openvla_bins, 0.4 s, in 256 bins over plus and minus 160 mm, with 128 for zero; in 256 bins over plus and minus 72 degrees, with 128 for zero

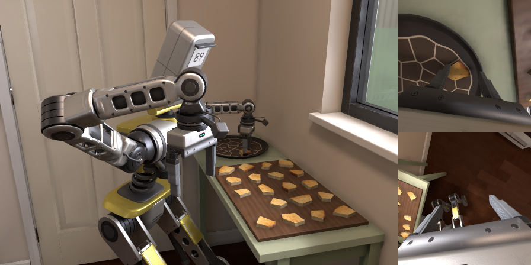R -11 102 769, 2 95 31, -61 25 -75, 110. L 234 75 1741, 1 95 31, -36 29 -88, 66. Base. Camera 650, -2 -95 -31

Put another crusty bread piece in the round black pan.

128 128 128 128 128 128 255 169 138 51 130 184 144 152 128 128 128
